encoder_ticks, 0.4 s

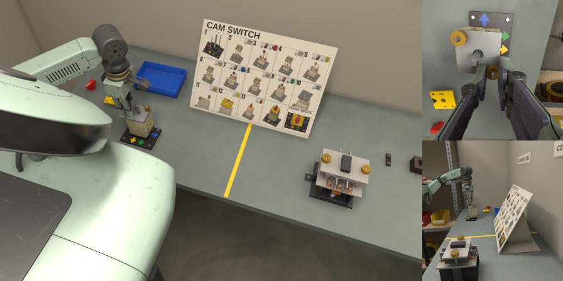R joints -90 104 67 127 64 99 45, 542 133 127, 0 0 -100, -100 -6 0, 14. Torso joints 579. Base. Camera -18 -299 885, 57 17 -80, 32 -95 2
1024,3236,2805,3493,2780,3177,2556,14,579,0,0,2048

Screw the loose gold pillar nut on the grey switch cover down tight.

1014,3256,2815,3492,2771,3156,2625,29,580,0,0,2048
